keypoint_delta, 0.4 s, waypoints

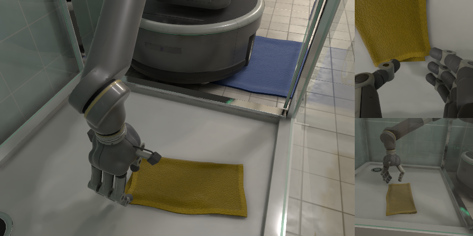R -131 574 398, 1 100 9, -43 9 -90, 56, tips 0 -40 176, 30 39 178, 0 39 178, -30 39 178. Camera 668, 0 68 73, 100 1 0

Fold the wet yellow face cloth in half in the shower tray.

R489491541513504487475497500t500499500i500501500m500501500r500501500
